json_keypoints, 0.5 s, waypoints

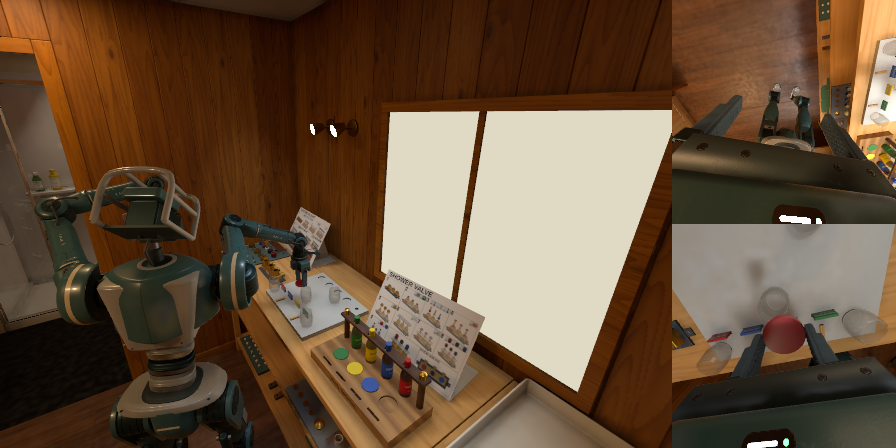R 428 -425 151, 1 0 -100, -92 -40 -1, 56. L 400 116 435, 0 0 -100, 0 -100 0, 110. Base. Camera -835 -391 893, 93 -15 -34, -16 -99 0
{"right": {"points": [427.3, -424.4, 270.7, 463.2, -409.6, 151.0, 393.4, -439.7, 150.5]}, "left": {"points": [400.3, 116.4, 554.9, 400.3, 51.3, 434.9, 400.2, 181.3, 434.8]}, "base": [0.0, 0.0, 0.000]}

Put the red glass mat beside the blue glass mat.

{"right": {"points": [231.3, -478.8, 269.5, 262.5, -465.8, 149.7, 202.0, -492.5, 149.3]}, "left": {"points": [400.2, 116.3, 554.7, 400.3, 51.3, 434.7, 400.1, 181.3, 434.7]}, "base": [-0.2, -0.1, 0.000]}
